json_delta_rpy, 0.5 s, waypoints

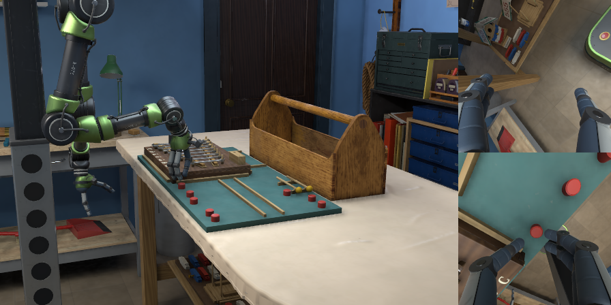R 354 -177 1017, -3 -3 -100, -74 -67 5, 32, tips 0 -25 145, 12 24 147, -12 24 147. L 161 451 745, 54 2 -84, -74 -47 -49, 126, tips 0 75 145, 12 -74 147, -12 -74 147. Base. Camera -150 -1919 1528, 35 91 -23, 93 -36 0

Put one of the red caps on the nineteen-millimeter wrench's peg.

{"right": {"position": {"x": 2.7, "y": -4.9, "z": -26.5}, "grip": 0.21, "thumb": {"thumb_x": 0.0, "thumb_y": 3.0, "thumb_z": 0.0}, "index": {"index_x": 0.0, "index_y": -4.0, "index_z": 0.0}, "middle": {"middle_x": 0.0, "middle_y": -5.0, "middle_z": 0.0}}, "left": {"position": {"x": 0.0, "y": -0.1, "z": 0.0}}, "base": {"forward": -0.1, "left": 0.0, "turn_left": 0.0}}
